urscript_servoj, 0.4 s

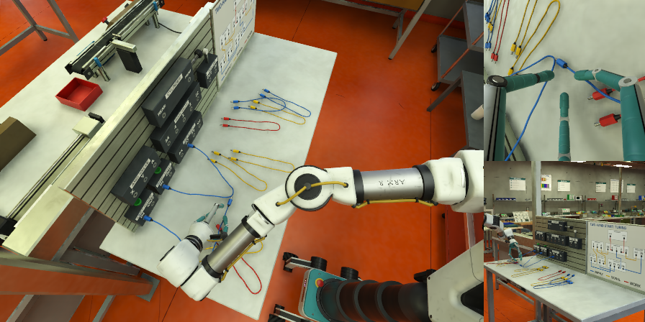R joints 74 -8 -111 49 70 -108 -25, 615 -92 53, -6 -72 -69, 6 69 -72, 36, tips 0 -25 200, 21 12 199, -21 12 200. Torso joints 475. Base. Camera 471 135 899, 14 -47 -87, -95 -32 2
servoj([1.2837, -0.1315, -1.9325, 0.8501, 1.2229, -1.8780, -0.4278])
rq_move(203)
set_thumb([0.000, -0.025, 0.200])
set_index([0.021, 0.012, 0.199])
set_middle([-0.021, 0.012, 0.200])
set_torso([0.475])
set_base([0.000, 0.000, 0.0000])

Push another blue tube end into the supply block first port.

servoj([1.2905, -0.0585, -1.9344, 0.9808, 1.2001, -1.8773, -0.3913])
rq_move(214)
set_thumb([0.000, -0.019, 0.200])
set_index([0.018, 0.010, 0.200])
set_middle([-0.017, 0.010, 0.200])
